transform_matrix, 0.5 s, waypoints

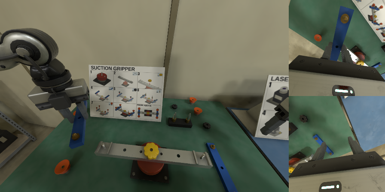R 331 -409 171, 0 0 -100, -31 -95 0, 70. L 315 244 205, 0 0 -100, 47 -88 0, 29. Base. Head 5 38. Camera 126 8 453, 79 7 -61, 9 -100 0
right matrix: 0.951 -0.309 -0.002 0.331 -0.309 -0.951 0.000 -0.409 -0.002 0.001 -1.000 0.171; gripper: 0.070
left matrix: 0.883 0.469 0.002 0.315 0.469 -0.883 0.000 0.244 0.001 0.001 -1.000 0.205; gripper: 0.029
base: 0.000 0.000 0.000
head: 0.094 0.656

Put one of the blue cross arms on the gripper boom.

right matrix: 0.946 -0.325 -0.002 0.331 -0.325 -0.946 0.002 -0.409 -0.003 -0.001 -1.000 0.171
left matrix: 0.994 0.110 -0.003 0.280 0.110 -0.994 -0.005 0.180 -0.004 0.004 -1.000 0.175; gripper: 0.014
